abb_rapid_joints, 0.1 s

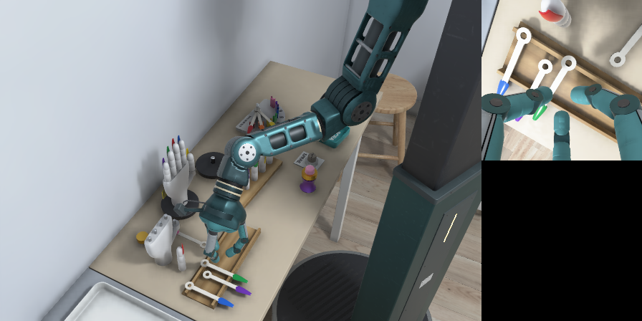R joints -78 9 76 38 -50 127, 102 440 66, -8 15 -99, 44 -88 -17, 24, tips 0 -21 152, 18 10 153, -17 10 152. Torso joints 812. Base. Camera -475 801 997, 59 -42 -69, -59 -81 0
MoveAbsJ [-78.4,9.5,76.5,38.0,-49.7,126.5], vmax, fine, tool0;
g_MoveTo 23.9;
Set_thumb [0.0,-20.5,152.3];
Set_index [17.6,10.2,152.7];
Set_middle [-17.3,10.0,152.4];
Set_torso [811.7];
Set_base [0.0,0.0,0.0];

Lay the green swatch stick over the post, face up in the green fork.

MoveAbsJ [-78.7,10.7,71.0,40.8,-46.1,122.7], vmax, fine, tool0;
g_MoveTo 23.8;
Set_thumb [0.0,-20.6,152.3];
Set_index [17.5,10.5,152.6];
Set_middle [-17.0,9.7,152.3];
